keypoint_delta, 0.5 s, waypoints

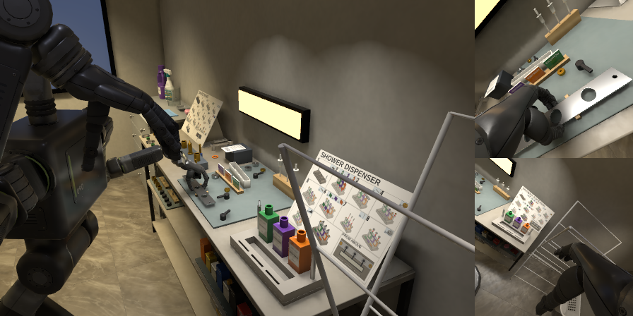R -160 187 483, 0 100 0, 90 0 43, 96, tips 15 -12 123, 21 106 124, 4 106 125, -13 107 122, -28 104 102. L -194 705 1415, 0 100 -1, -90 0 -43, 38, tips 15 -22 124, 23 -75 125, 6 -75 125, -10 -40 62, -21 -39 56. Base. Camera 736, -1 37 93, 100 2 0

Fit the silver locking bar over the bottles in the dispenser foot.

R500500499500500502500500501t500500500 L500475499515501509488500496t502475493i499514497m500514496r500499495l500499497 B500500500
